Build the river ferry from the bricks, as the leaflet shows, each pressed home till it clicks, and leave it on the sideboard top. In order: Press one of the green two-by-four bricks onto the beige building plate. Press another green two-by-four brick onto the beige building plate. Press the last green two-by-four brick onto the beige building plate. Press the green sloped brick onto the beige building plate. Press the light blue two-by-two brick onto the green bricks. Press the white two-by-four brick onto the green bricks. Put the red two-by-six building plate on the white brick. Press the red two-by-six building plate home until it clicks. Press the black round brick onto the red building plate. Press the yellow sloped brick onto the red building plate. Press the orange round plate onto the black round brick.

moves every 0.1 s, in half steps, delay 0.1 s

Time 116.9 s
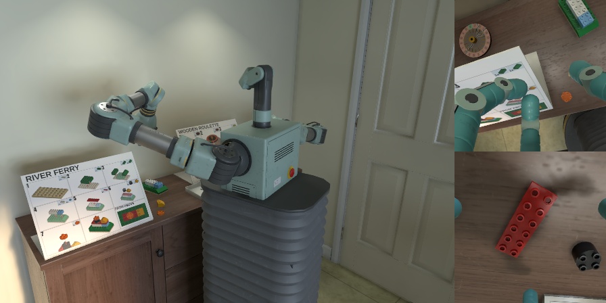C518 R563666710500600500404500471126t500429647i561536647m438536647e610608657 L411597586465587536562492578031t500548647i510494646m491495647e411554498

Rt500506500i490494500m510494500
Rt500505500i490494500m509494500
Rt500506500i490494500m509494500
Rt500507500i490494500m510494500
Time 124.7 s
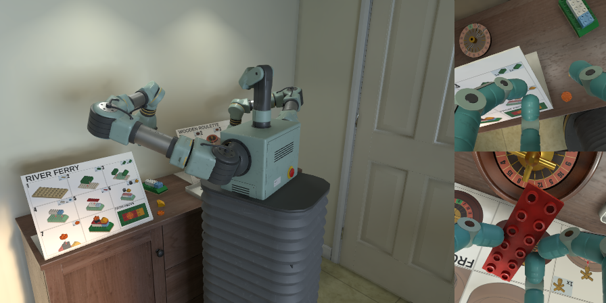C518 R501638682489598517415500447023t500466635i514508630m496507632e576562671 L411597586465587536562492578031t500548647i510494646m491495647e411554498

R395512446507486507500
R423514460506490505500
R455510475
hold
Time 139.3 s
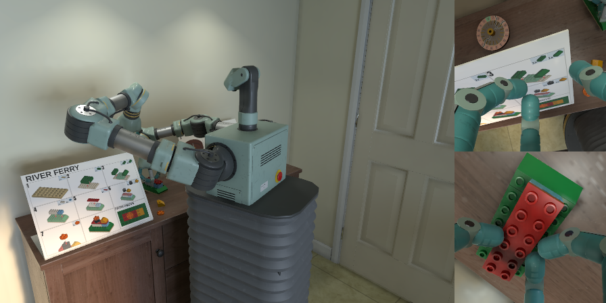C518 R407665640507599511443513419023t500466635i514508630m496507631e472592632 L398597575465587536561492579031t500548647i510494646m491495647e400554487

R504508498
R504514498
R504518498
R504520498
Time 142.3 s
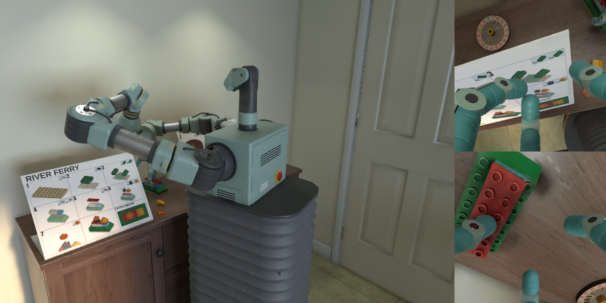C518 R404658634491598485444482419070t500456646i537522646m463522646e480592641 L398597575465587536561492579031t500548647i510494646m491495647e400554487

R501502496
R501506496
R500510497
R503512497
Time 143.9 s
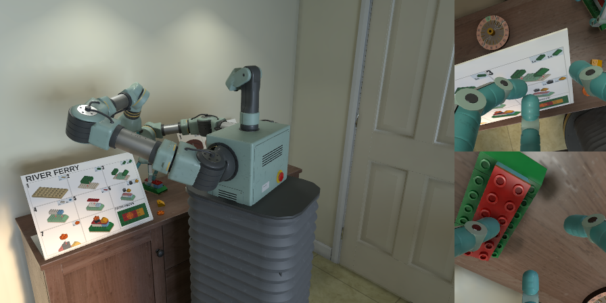C518 R404661634491599489443486419068t500460645i537522646m463522646e478594639 L399596574465586536561492579031t500548647i510494646m491495647e400554487

R499500501t500491504
Rt500490504
Rt500492502
Rt500493501
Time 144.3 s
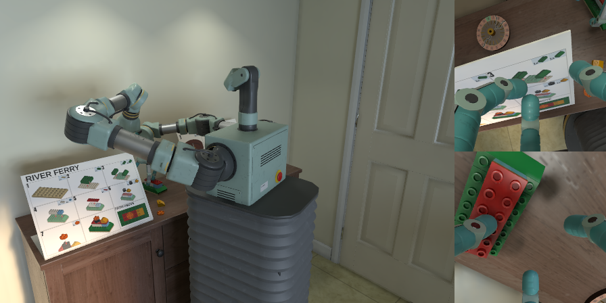C518 R402660634493599490443488419070t500456647i537522646m463522646e477592639 L398597575465587536561492579031t500548647i510494646m491495647e400554487

hold
hold
Rt500494500
hold
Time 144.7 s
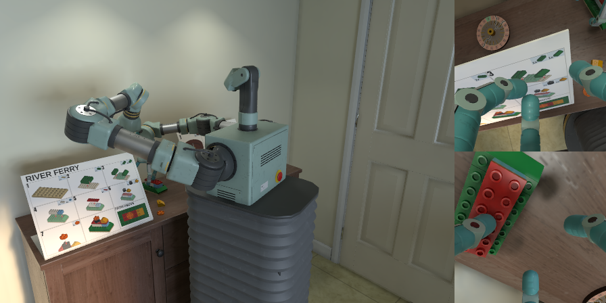C518 R403660634492599490443487419071t500456647i537522646m463522646e478592639 L398597575465587536561492579031t500548647i510494646m491495647e400554487

R507488501
R510462504497502500500t500495500
R530436517496510502500
R559416530494522503500t500503499
R587428545494534503500t500505499
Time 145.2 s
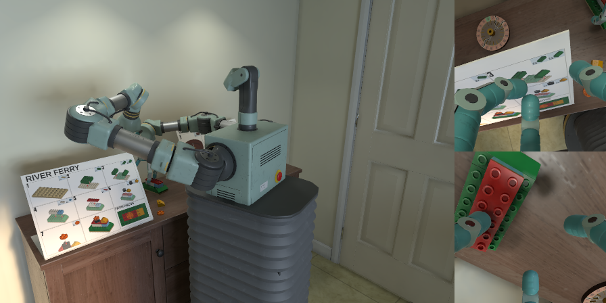C518 R405654636491599489441486421074t500451647i537522646m463522646e483588644 L398597575465587536561492579031t500548647i510494646m491495647e400554487

R602452551492540503500t500505499
R595478547492538503500
R579496538493532502500
R552504524494520500500
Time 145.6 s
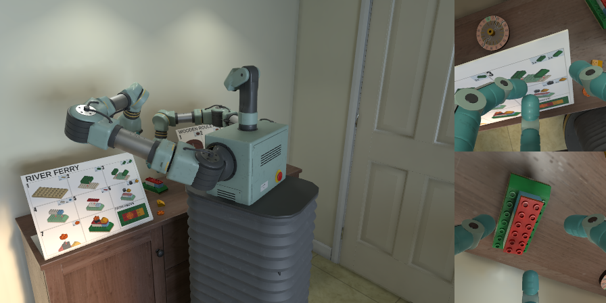C518 R420647644486598487426481435071t500456646i537522646m463522646e500586656 L399596575465587536561492579031t500548647i510494646m491495647e400554487

hold
hold
hold
hold
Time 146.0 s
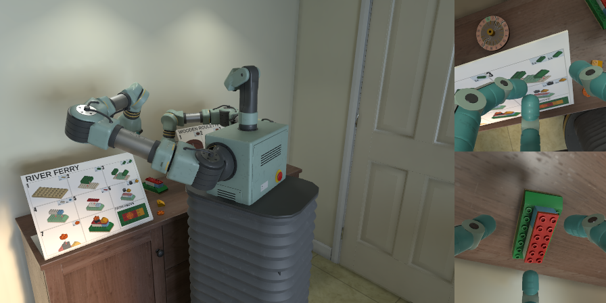C518 R424648646486598486422480441070t500456646i537522646m463522646e503587658 L398597575465587536561492579031t500548647i510494646m491495647e400554487

hold
Ri501500500m499500500
Rt500493503i507504502m493504502
Rt500481504i518510503m481510503
Rt500470502i526515502m474515502
Rt500471498i526515498m473515498
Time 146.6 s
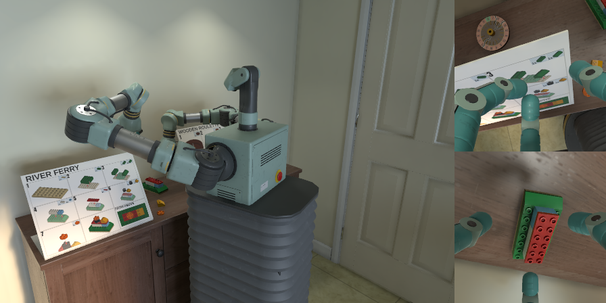C518 R424648646486598486422480441096t500443650i549528649m451528649e503587658 L399597575465587536561492579031t500548647i510494646m491495647e400554487

Rt500481497i518510497
Rt500490497
Rt500496499m497502499
Rt500499500
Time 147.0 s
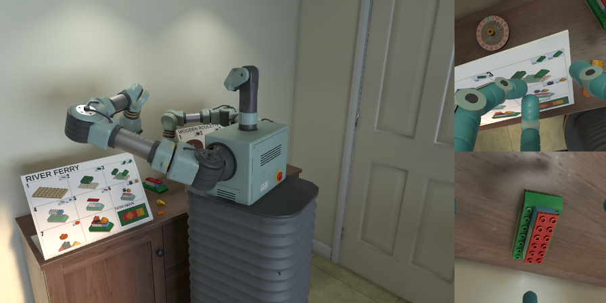C518 R424648646486598486422480441142t500419647i571541647m430540647e503587658 L399597575465587536561492579031t500548647i510494646m491495647e400554487

Rt500506500i498499499m502499499
Rt500510503i488494504m511494504
Rt500509502i481489505m519489505
Rt500510502i481489505m519489505
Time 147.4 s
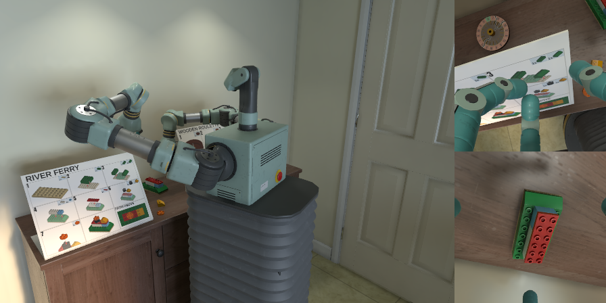C518 R424648646486598486422480441128t500426649i562536649m438536650e503587658 L398597575465587536561492579031t500548647i510494646m491495647e400554487

Ri481489503m519489503
Rt500506500i481489501m519489501
Rt500506500i481489500m519489500
Rt500507499i481489498m519489498
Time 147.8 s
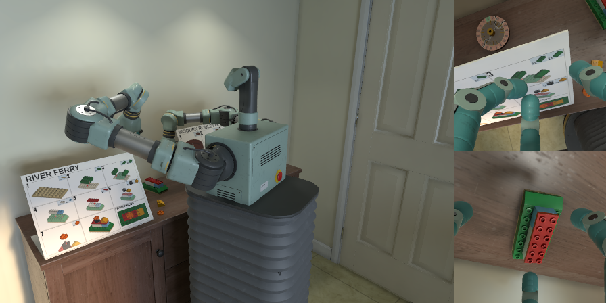C518 R424648646486598486422480441086t500435649i538522652m461522652e503587658 L398597575465587536561492579031t500548647i510494646m491495647e400554487

Rt500509499i483490497m517490497
Rt500510498i485491497m516491497
Rt500511498i487492498m514492498
Ri488493497m513493497
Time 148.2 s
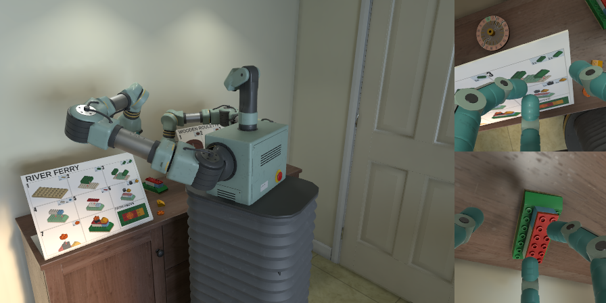C518 R424648646486598486422480441048t500447647i520511649m481511649e503587658 L398597575465587536561492579031t500548647i510494646m491495647e400554487

Ri489494497m511494497
hold
hold
R506482500500502500500
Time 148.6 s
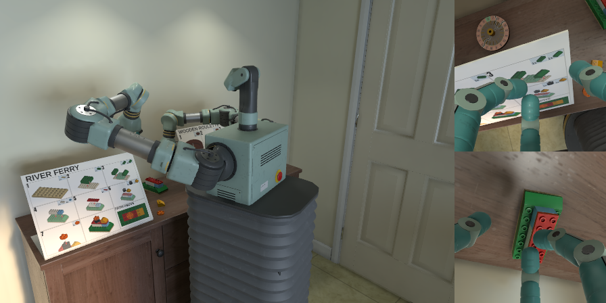C518 R424648646486598486422480441030t500451647i509505647m491505647e503587658 L398597575465587536561492579031t500548647i510494646m491495647e400554487

R511456502500504500500
R532428513499514501500
R559408527496524502500
R589404545493536502500
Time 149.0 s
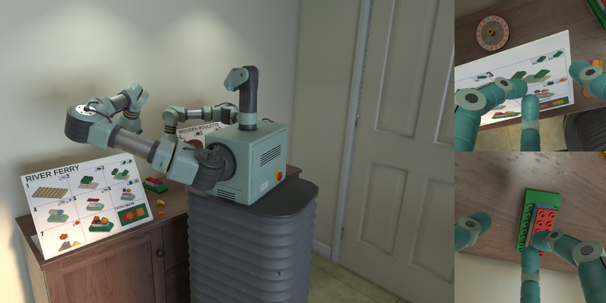C518 R428639648484598486418480446029t500452647i509505646m491505647e508582660 L398597575465587536561492579031t500548647i510494646m491495647e400554487

R615414558489546500500
R633434566486552501500
R641450571485556502500
R646464572483558501500
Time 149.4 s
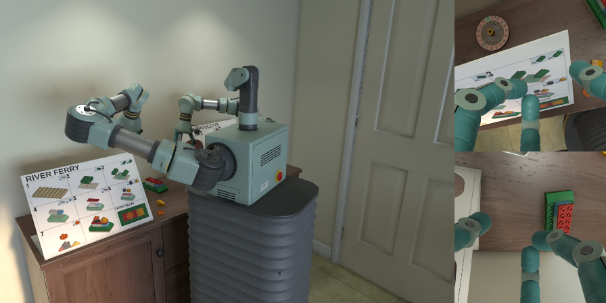C518 R448627658479597485407476472029t500452647i509505646m491505647e530579666 L399597575465587536561492579031t500548647i510494646m491495647e400554487

R647476574483560501500
R648486572482560499500
R648494572482560499500
R647500574479558499500
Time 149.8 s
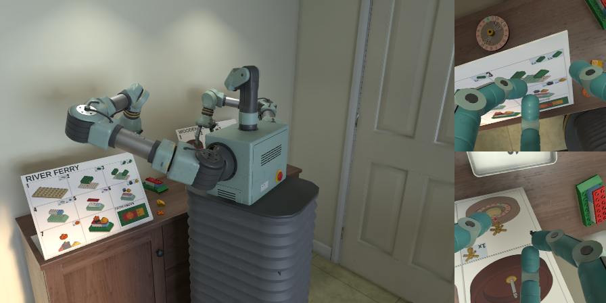C518 R471624671473595483404474507029t500452647i509505646m491505647e555581667 L399597575465587536561492579031t500548647i510494646m491495647e400554487

R647506574479558499500
R646514572477558498500
R646520572477558498500
R644528571477556498500
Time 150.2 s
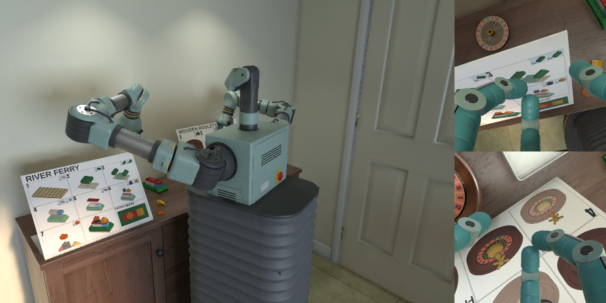C518 R495626683468593481412478541029t500452647i509505646m491505647e576585662 L399597575465587536561492579031t500548647i510494646m491495647e400554487

R644536571477556498500
R643544570477554498500
R640554570476554499500
R634566567476550499500
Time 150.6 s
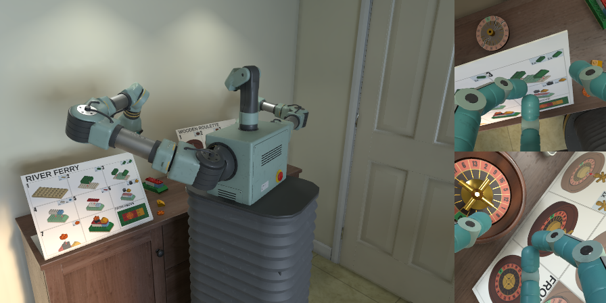C518 R518633695462590479429486569029t500452647i509505646m491505647e589588656 L399597575465587536561492579031t500548647i510494646m491495647e400554487

R628580565477548498500
R614592557479542497500
R598602547481536496500
R571600533489526498500
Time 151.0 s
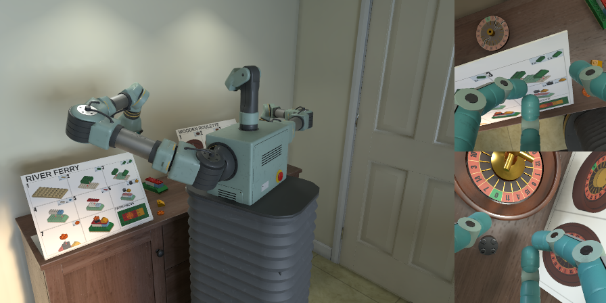C518 R537648705457587477448497585029t500452647i509505646m491505647e592589655 L399597575465587536561492579031t500548647i510494646m491495647e400554487

R545590520494516497500
R522564509499508499500
R509534503
R504512498500502500500
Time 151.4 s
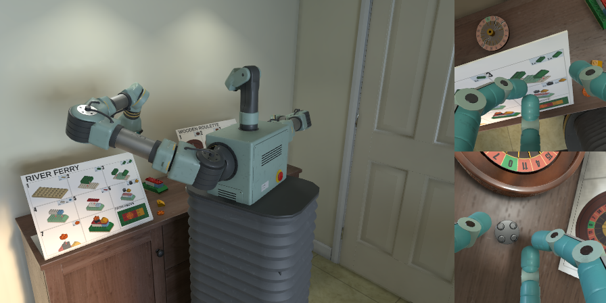C518 R543661708456587478454500589029t500452647i509505646m491505647e589591656 L399597575465587536561492579031t500548647i510494646m491495647e400554487

hold
hold
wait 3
R497496497
R496494496
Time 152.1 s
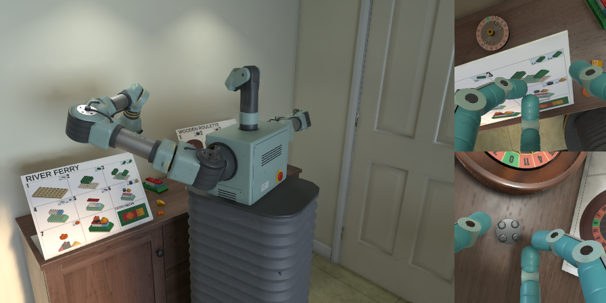C518 R543661708456587478454500589029t500452647i509505646m491505647e589591656 L399597575465587536561492579031t500548647i510494646m491495647e400554487

hold
hold
hold
R499512499
R499530499500498500500
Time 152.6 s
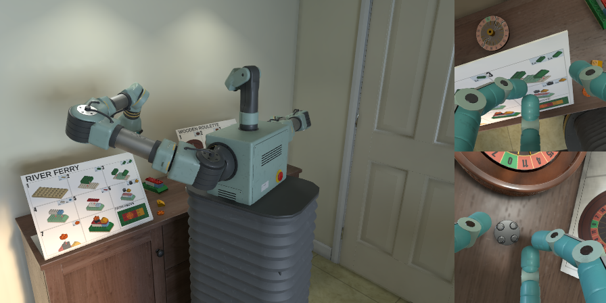C518 R542661708456587478454500589029t500452647i509505646m491505647e589591656 L399597575465587536561492579031t500548647i510494646m491495647e400554487

R499546499
R499552499
R499544499
R500534497
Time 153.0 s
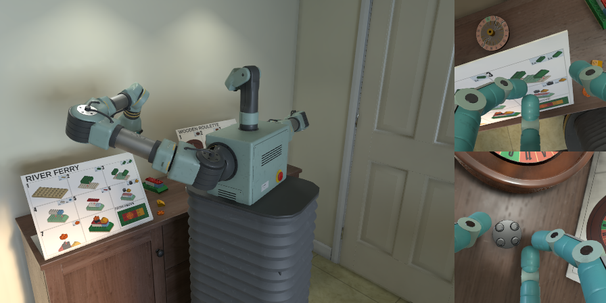C518 R542668708456587477454500589029t500452647i509505646m491505647e586593658 L399597575465587536561492579031t500548647i510494646m491495647e400554487

R501520496
hold
hold
R500496497
